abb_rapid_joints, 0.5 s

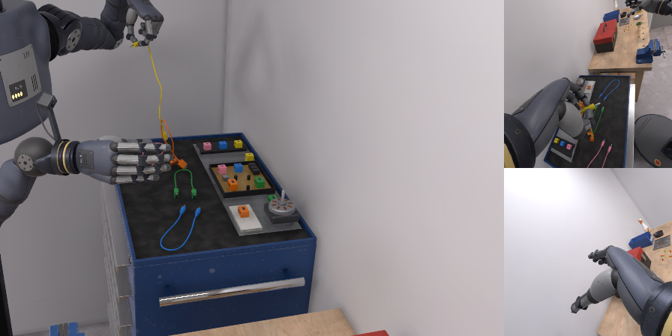R joints 5 12 3 136 10 -43 81, 541 -210 378, 76 65 -4, 63 -72 28, 96, tips 15 -12 123, 21 106 124, 4 106 125, -13 107 122, -28 104 102. L joints -21 71 76 141 118 -97 31, 264 300 399, -7 -23 -97, -93 35 -2, 0, tips 18 -35 107, 18 -55 109, 6 -45 63, -10 -43 56, -22 -42 51. Torso joints 895. Base. Camera 960 -1114 841, -23 87 -45, 96 28 6
T_ROB_R: MoveAbsJ [5.3,12.4,2.9,135.9,10.1,-42.8,81.1], vmax, fine, tool0;
T_ROB_R: g_MoveTo 96.0;
T_ROB_R: Set_thumb [14.9,-12.0,123.1];
T_ROB_R: Set_index [21.1,105.6,124.2];
T_ROB_R: Set_middle [3.9,106.3,125.3];
T_ROB_R: Set_ring [-12.6,106.7,121.6];
T_ROB_R: Set_little [-28.1,104.4,102.2];
T_ROB_L: MoveAbsJ [-20.6,70.8,76.1,140.6,118.3,-97.3,30.5], vmax, fine, tool0;
T_ROB_L: g_MoveTo 0.1;
T_ROB_L: Set_thumb [18.1,-34.9,107.0];
T_ROB_L: Set_index [18.5,-55.1,109.1];
T_ROB_L: Set_middle [6.5,-44.8,62.7];
T_ROB_L: Set_ring [-10.5,-43.1,56.1];
T_ROB_L: Set_little [-22.0,-41.5,50.8];
Set_torso [894.7];
Set_base [0.0,0.0,0.0];

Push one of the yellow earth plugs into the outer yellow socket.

T_ROB_L: MoveAbsJ [-20.2,71.7,76.4,140.0,120.1,-97.3,31.7], vmax, fine, tool0;
T_ROB_L: g_MoveTo 0.0;
T_ROB_L: Set_thumb [21.2,-57.9,91.9];
T_ROB_L: Set_index [24.7,-33.2,90.2];
T_ROB_L: Set_middle [6.5,-44.8,63.4];
T_ROB_L: Set_ring [-10.7,-43.3,55.9];
T_ROB_L: Set_little [-21.3,-40.7,51.4];
Set_base [-0.1,0.0,0.0];
